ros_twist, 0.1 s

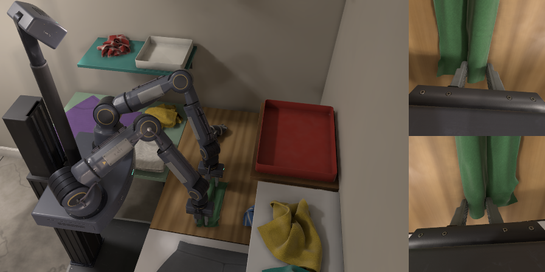R 493 -43 765, 3 0 -100, 100 -6 3, 34. L 506 168 765, 3 0 -100, -100 6 -3, 35. Base. Camera 681 -927 2154, -13 70 -70, 99 16 -2

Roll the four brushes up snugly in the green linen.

right_twist: {linear: {x: -0.001, y: 0.000, z: 0.004}, angular: {x: -0.03, y: -0.03, z: -0.01}}
right_gripper: {position: 0.030}
left_twist: {linear: {x: -0.006, y: -0.002, z: 0.001}, angular: {x: -0.03, y: -0.04, z: 0.00}}
left_gripper: {position: 0.032}
cmd_vel: {linear: {x: 0.000, y: 0.000}, angular: {z: 0.00}}
